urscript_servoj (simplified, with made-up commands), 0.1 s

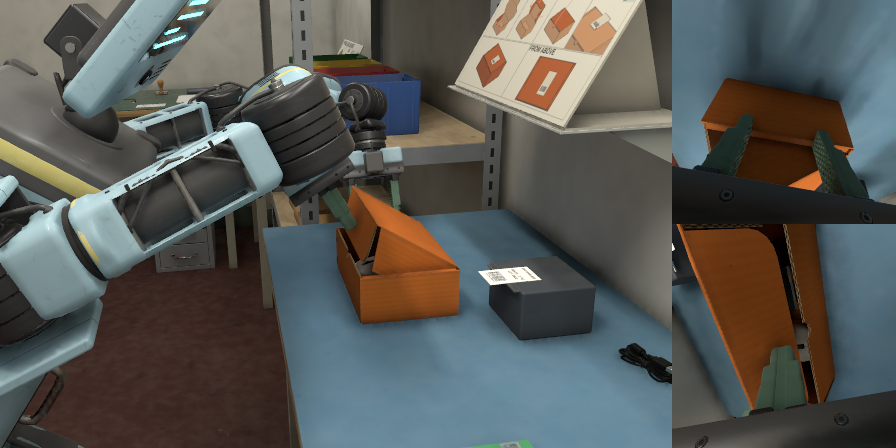R joints 149 1 -97 96 -97 86 9, 514 70 124, 50 -3 -86, -86 6 -50, 0. L joints 135 42 -92 85 -68 79 -51, 594 183 85, 1 -37 -93, 100 -6 4, 60. Torso joints 268. Base. Camera 278 -939 474, 20 92 -32, 98 -22 -3
right: servoj([2.6011, 0.0203, -1.6851, 1.6777, -1.6937, 1.5023, 0.1603])
right: rq_move(255)
left: servoj([2.3563, 0.7268, -1.6039, 1.4888, -1.1858, 1.3870, -0.8893])
left: rq_move(116)
set_torso([0.268])
set_base([0.000, 0.000, 0.0000])

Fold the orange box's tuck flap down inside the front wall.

right: servoj([2.5766, 0.0178, -1.7075, 1.6868, -1.7208, 1.4864, 0.1779])
left: servoj([2.3462, 0.7289, -1.6188, 1.5092, -1.2147, 1.3630, -0.8768])
left: rq_move(115)
set_base([0.000, 0.000, -0.0001])
